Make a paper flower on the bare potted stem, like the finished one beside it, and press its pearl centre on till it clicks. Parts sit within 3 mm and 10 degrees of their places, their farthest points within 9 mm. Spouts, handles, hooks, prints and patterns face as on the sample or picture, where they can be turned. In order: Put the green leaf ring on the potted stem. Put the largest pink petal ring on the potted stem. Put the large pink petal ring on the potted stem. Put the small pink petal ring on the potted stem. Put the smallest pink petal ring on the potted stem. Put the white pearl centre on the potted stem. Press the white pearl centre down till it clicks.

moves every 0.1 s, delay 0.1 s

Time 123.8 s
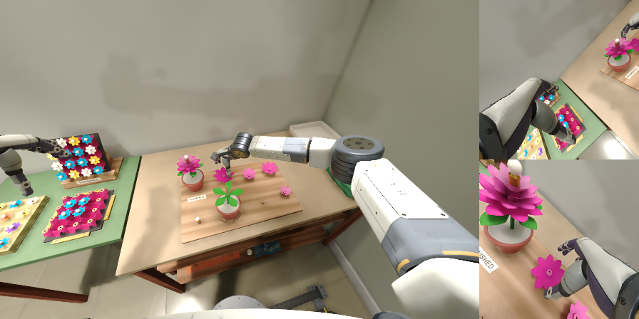C545 R482643372490599493446500584088t515496624i524601626m506598626r490540566l479539559e571571317 L380579314500600500502500400096t515512623i521394624m504394625r487393622l472396602e365537209 E499545

R500508500m500501500
hold
R500500500
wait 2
Rt500499500m500499500
Rt500498500i497502500m499486498
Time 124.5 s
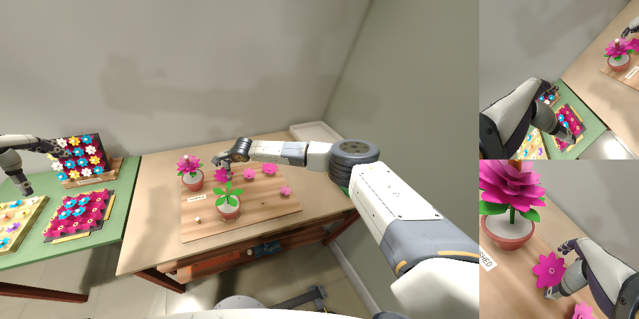C545 R482646372490599494446500584089t515495624i524599625m506599626r490540566l479539559e570574316 L380579314500600500502500400096t515512623i521394624m504394625r487393622l472396602e365537209 E499545

Rt500496499i494504499m498459483
Rt500495499i494506499m499451464
Rt500495499i494504499m501461454
Rm502483465
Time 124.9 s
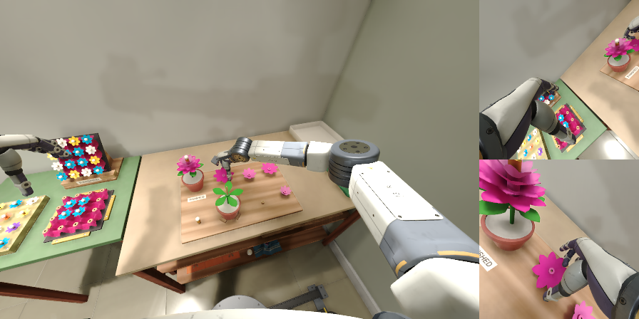C545 R482646372490599494446500584072t515490623i517605624m505548592r490540566l479539559e570574316 L380579314500600500502500400096t515512623i521394624m504394625r487393622l472396602e365537209 E499545

Rt500498500
Ri499501500m500499494
hold
R500502500t500506501i500495501
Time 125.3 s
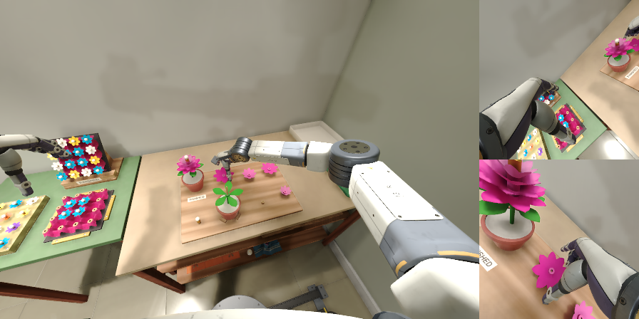C545 R482646372490599494446500584071t515488623i515605624m506544575r490540566l479539559e570574316 L380579314500600500502500400096t515512623i521394624m504394625r487393622l472396602e365537209 E499545

R500507500
R500512500t500504502i500494502
R500517500t500503501i500495501m500500499r500500498l500501499
R500516500500500501500i500499500m501500500r499500500l500501500
